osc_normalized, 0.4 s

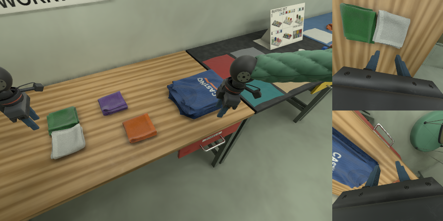R 593 -224 983, 5 13 -99, -100 9 -4, 44. L 529 516 983, 0 0 -100, -89 -45 0, 44. Base. Head 0 48. Camera 139 2 1491, 66 0 -75, 0 -100 0

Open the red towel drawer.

[0.000, 0.000, 0.000, 0.000, 0.000, 0.000, 0.21, -0.185, 0.157, 0.002, -0.003, -0.001, 0.092, 0.21, -0.010, 0.032, -0.095, 0.000, 0.000]
